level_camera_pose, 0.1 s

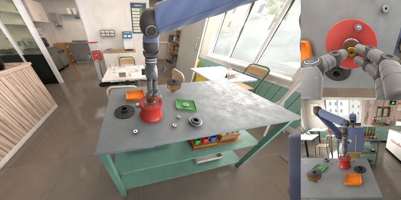R 3 316 529, 0 100 0, 15 0 -99, 14, tips 0 -19 176, 15 17 178, -15 18 178. Camera 1336, 0 57 82, 100 0 0
R501579382500600500515500401014t500500500i500500500m500500500

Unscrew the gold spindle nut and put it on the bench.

R501579382500600500474500403014
